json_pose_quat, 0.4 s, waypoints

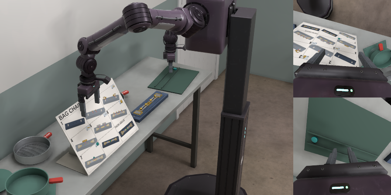R 384 -444 61, -1 0 -100, -39 92 1, 34. L 434 462 288, 0 0 -100, 0 100 0, 110. Base. Camera -409 1855 1259, 33 -80 -50, -93 -38 -2
{"right": {"position": [0.384, -0.444, 0.061], "rotation": [0.002, 0.201, -0.980, -0.003], "gripper": 0.034}, "left": {"position": [0.434, 0.462, 0.288], "rotation": [0.001, 0.000, -1.000, 0.001], "gripper": 0.110}, "base": [0.000, 0.000, 0.000]}

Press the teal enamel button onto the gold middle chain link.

{"right": {"position": [0.389, -0.545, 0.056], "rotation": [-0.001, 0.036, -0.999, 0.001]}, "left": {"position": [0.434, 0.461, 0.289], "rotation": [0.001, 0.000, -1.000, 0.000]}}
